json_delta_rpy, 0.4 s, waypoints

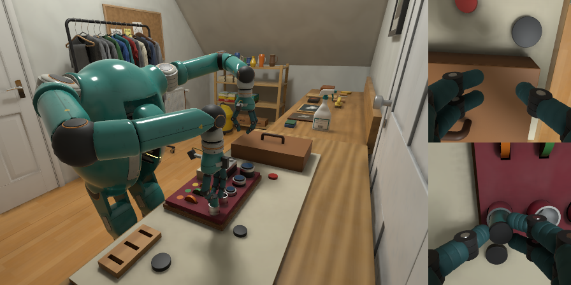R 475 -103 105, -1 1 -100, -2 100 1, 15, tips 0 -17 145, 12 15 146, -12 15 146. L 383 328 166, 0 0 -100, -100 -1 0, 30, tips 0 24 145, 12 -23 147, -12 -23 147. Base. Camera 775 -608 508, -47 80 -37, 87 50 -2

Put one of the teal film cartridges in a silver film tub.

{"right": {"position": {"x": 0.0, "y": 0.1, "z": -17.7}, "grip": 0.00, "thumb": {"thumb_x": 0.0, "thumb_y": 7.7, "thumb_z": -2.8}, "index": {"index_x": 0.0, "index_y": -6.2, "index_z": -2.4}, "middle": {"middle_x": 0.0, "middle_y": -6.8, "middle_z": -2.1}}, "left": {"position": {"x": -0.3, "y": -0.1, "z": 0.1}, "thumb": {"thumb_x": 0.0, "thumb_y": -0.2, "thumb_z": 0.0}, "index": {"index_x": 0.0, "index_y": -0.2, "index_z": 0.0}, "middle": {"middle_x": 0.0, "middle_y": 0.5, "middle_z": 0.0}}, "base": {"forward": 0.0, "left": 0.2, "turn_left": 0.0}}
